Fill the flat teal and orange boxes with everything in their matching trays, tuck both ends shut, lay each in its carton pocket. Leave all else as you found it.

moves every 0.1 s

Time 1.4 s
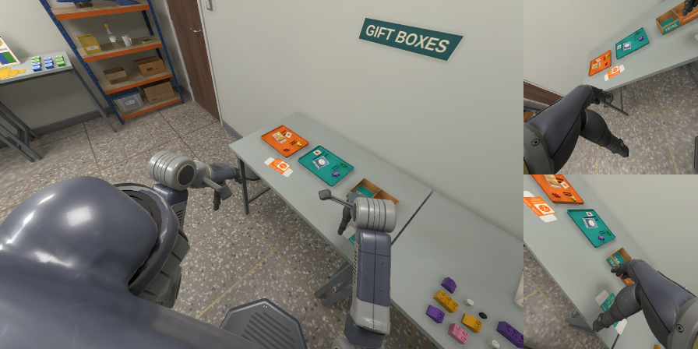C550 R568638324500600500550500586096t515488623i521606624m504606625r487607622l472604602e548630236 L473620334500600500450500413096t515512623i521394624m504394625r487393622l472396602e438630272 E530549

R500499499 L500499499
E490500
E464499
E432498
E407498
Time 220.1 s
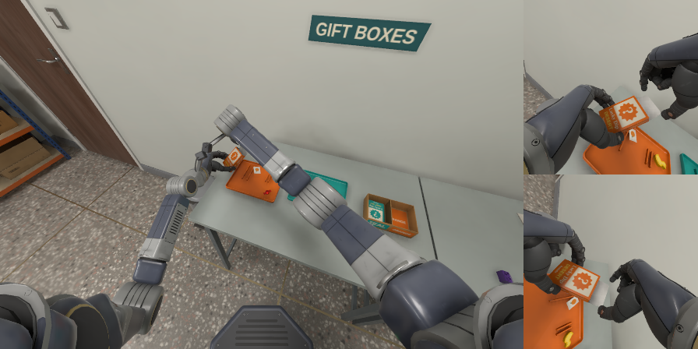C549 R481617392538590524449499586035t515512624i515582625m506543574r490540566l478539560e532590307 L466633384575550544550502413053t515489624i524421626m506421626r490457556l478458551e429628263 E500549

R505492501
R507487502
R509482503
R510479504
R508483503
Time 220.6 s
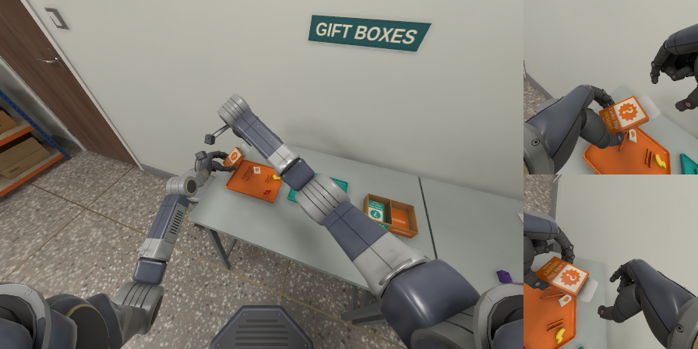C549 R485610394538590524449499586035t515512624i515582625m506543574r490540566l478539560e534587309 L466633384575550544550502413053t515489624i524421626m506421626r490457556l478458551e429628263 E500549

R505491501
hold
hold
hold
R503503500497503507500t500506500i500495500 L502502499503500495500
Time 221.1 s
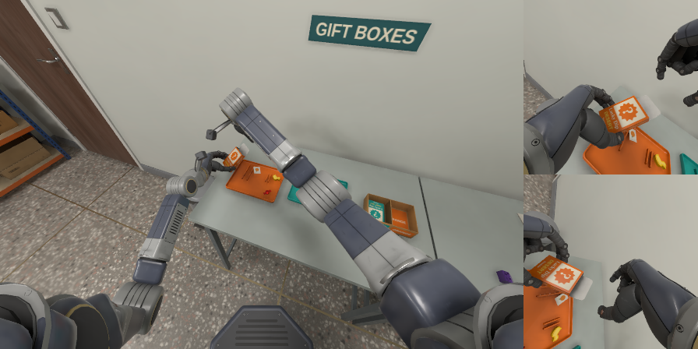C549 R486608395537590523449499586035t515512624i515582625m506543574r490540566l478539560e534586309 L466633384575549544550502413053t515489624i524421626m506421626r490457556l478458551e429628263 E500549

R507509501494506514500 L504505500505500491500
R513518502493508518500t500506500i500495500 L504507501506500490500
R516525502493509521500t500504500i500495500e518517496 L503506501505500491500
R517530502493509522500l500500499 L501504500503500495500
R518533502494510523500t501514497i502485497m500500498r500501498l501500498
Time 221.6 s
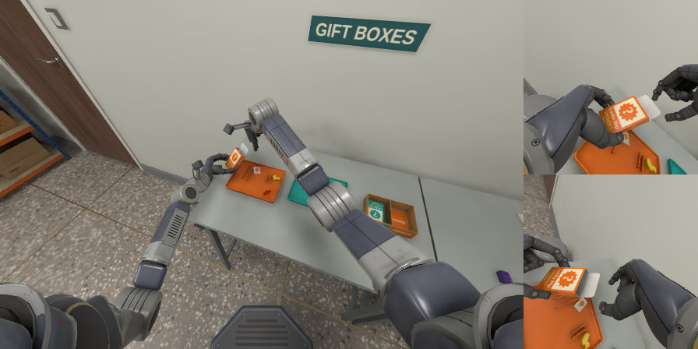C549 R491621396504600507465495593023t515520624i515573625m506543574r490540566l478539560e541594307 L468636385581534547550502413053t515489624i524421626m506421626r490457556l478458551e429629260 E500549

R518536501495510523500t500503499i500495499m500501500r499500500l501500500
R518539501496509523500t499498500i499502500r500500501
R517543501497509524500m500500501l500500501
R515546501497509523500
R511541500498508518500
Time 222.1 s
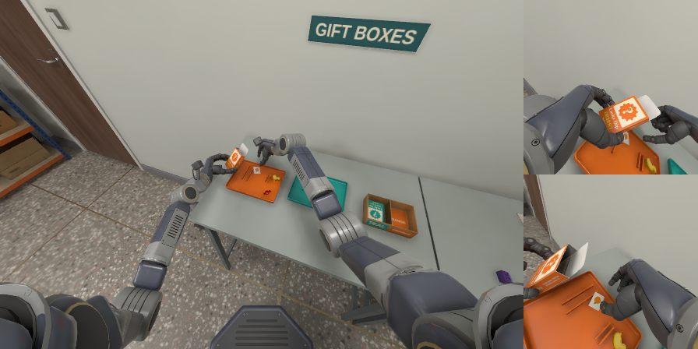C549 R498644397462593502485491598022t515521624i515572625m506543574r490540566l479539560e548609298 L467636385581534547550502413053t515489624i524421626m506421626r490457556l478458551e429629260 E500549

R507531499500506512500
R503517499501503506500
hold
hold
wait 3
R499498499
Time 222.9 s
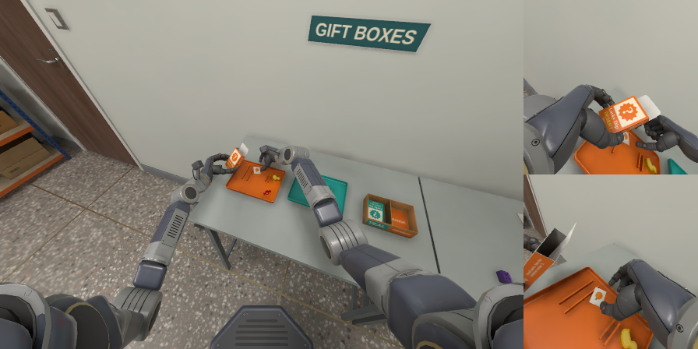C549 R499650397455589504490490599022t515520624i515572625m506543574r490540566l479539560e549613294 L467636385581534547550502413053t515489624i524421626m506421626r490457556l478458551e429629260 E500549

hold
hold
hold
R496507497 Lt500489499m501505499
R492514496500502501500
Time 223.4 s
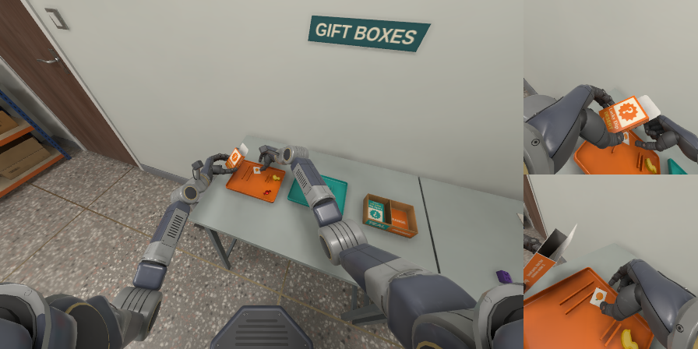C549 R498651397455589504490490599022t515520624i515573625m506543574r490540566l479539560e549612294 L467636385581534547550502413053t515489624i524421626m506421626r490457556l478458551e429629260 E500549

R492515496
R496511498
R499507499
R500502499
hold
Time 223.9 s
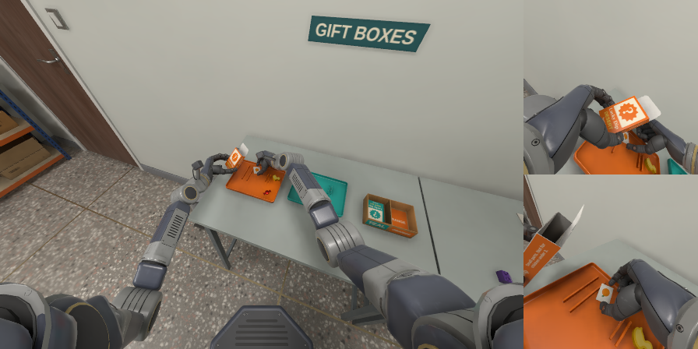C549 R496656397454589505491490599023t515520624i515573625m506543574r490540566l479539560e547613294 L467636385581534547550502413053t515489624i524421626m507421626r490457556l478458551e429629260 E500549

L500500499
hold
Rt500504500i500497500
Rt500511500i501489500
Rt500504500i501497500m500500499r500500499l500500499
Rt500504499i501497499m500500497r500500497l500500498
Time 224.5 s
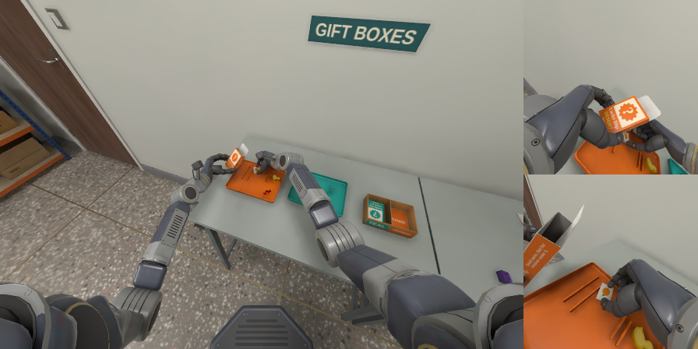C549 R496656396454589505491490599013t516527624i516566625m506543574r490540566l479539559e547613294 L467636385581534547550502413053t515489624i524421626m507421626r490457556l478458551e429629260 E500549

Rt499503499i500497499l500500497
Rm500500497r500500497
Rm500500497l501501498
Rr500501498
Rl500501498
Lt502489499
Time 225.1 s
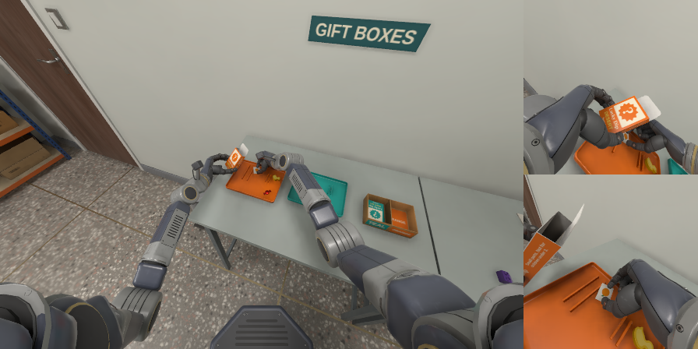C549 R496656396454589505491490599010t516529623i516564625m507543569r491541561l479540555e547613293 L467636385581534547550502413053t515489624i524421626m507421626r490457556l478458551e429629260 E500549

hold
hold
R500499499
hold
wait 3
R501498499
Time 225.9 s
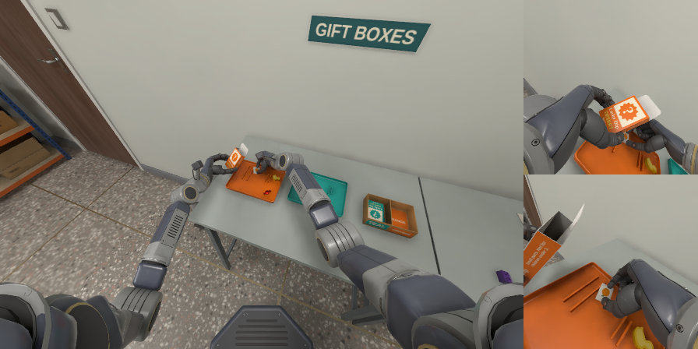C549 R496656396454589505491490599010t515529623i516564625m507543569r491541561l479540555e547613293 L467636385581534547550502413053t516489624i524421626m507422626r490457556l478458551e429629260 E500549

hold
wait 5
R501498499
R501496499
R501493498
R502492498
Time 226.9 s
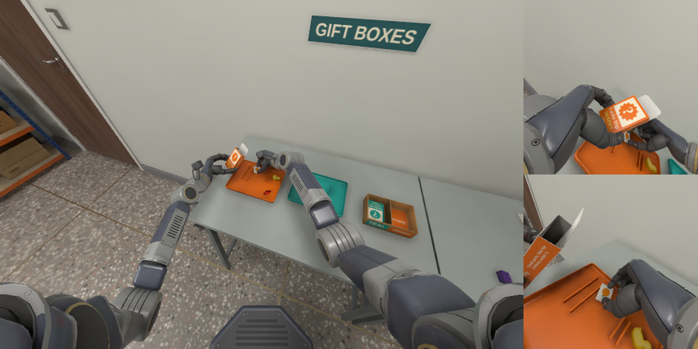C549 R496655396454589505491490599010t515529623i516564625m507543569r491541561l479540555e547613293 L467636385581534547550502413053t516489624i524421626m507422626r490457556l478458551e429629260 E500549

R503491498
R503490498
R502491498
R501494499
hold
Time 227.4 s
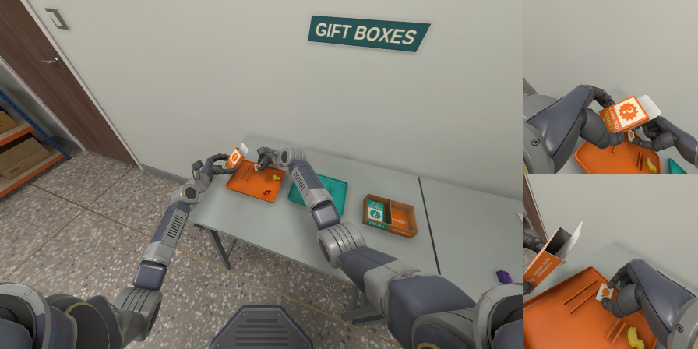C549 R497651396454589505491490599010t515529623i516564625m507543569r491541561l479540555e548613293 L467636385581534547550502413053t516489624i524421626m507422626r490457556l478458551e429629260 E500549

hold
hold
R504486501500499496500
R506471503500497492500
R504459504500495488500 Lt500489499i499505499m499505498
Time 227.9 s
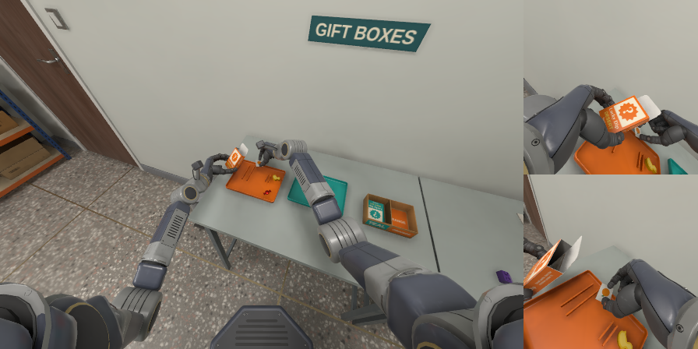C549 R499643397462592504488491599010t515529623i516564625m507543569r491541561l479540555e548611295 L467636385581534547550502413053t516489624i524421626m507422626r490457556l478458551e429629260 E500549

R500455503500494485500
R495452501501494483500
R492452499502494482500e494470522
R489452497502493481500
R487454496503492480500
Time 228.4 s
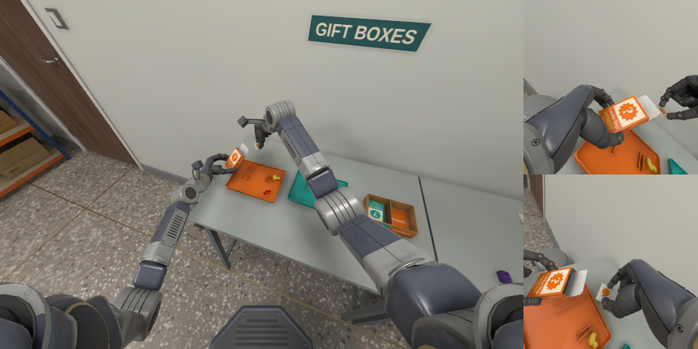C549 R496617398494600504473494596010t515529623i516564625m507543569r491541561l479540555e545597306 L467636385581534547550502413053t516489624i523421625m506422625r490457556l478458551e429629260 E500549

R483457495504492478500
R481461494505492477500
R479469492506491477500
R478481491507491477500
R478501489507492478500
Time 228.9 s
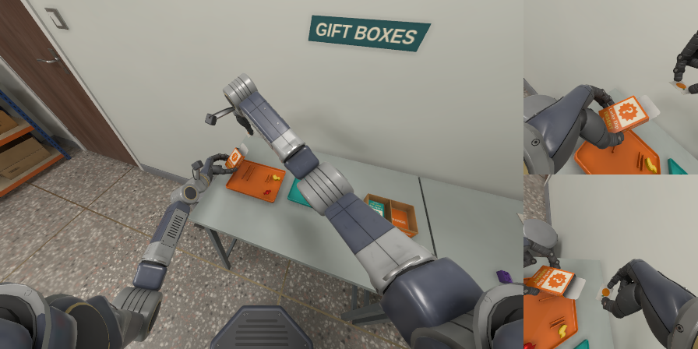C549 R486602395534592517457499590010t515529623i516564625m507543569r491541561l479540555e534581311 L467636385581534547550502413053t516489624i523421625m506422625r490457556l478458551e429629260 E500549

R480518489507492480500
R486527491505494486500
R493525494503497493500 Lt499489499i500505500m500505500
R498515497502499498500
hold
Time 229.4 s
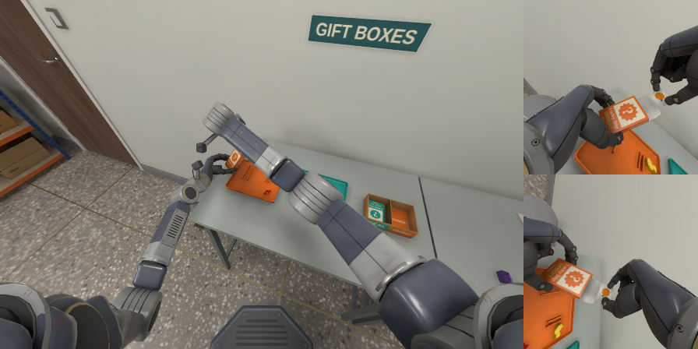C549 R481612392549583526451501587010t515529623i516564625m507543569r491541561l479540555e529585308 L467636385581534547550502413053t514489624i524421625m506421626r490457556l478458551e429629260 E500549

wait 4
R502500499
hold
hold
R502499498
hold
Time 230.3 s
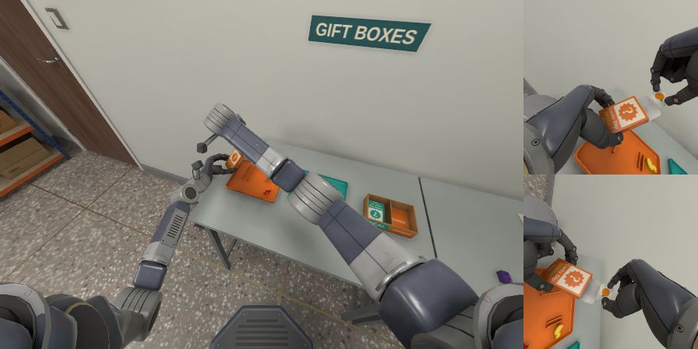C549 R482612392548583526451501587010t515529623i516564625m507543569r491541561l479540555e529586308 L467636385581534547550502413053t514489624i524421626m507421626r490457556l478458551e429629260 E500549

Lt502490499
R500503499
R499510498500499502500
R498515497
R499514497
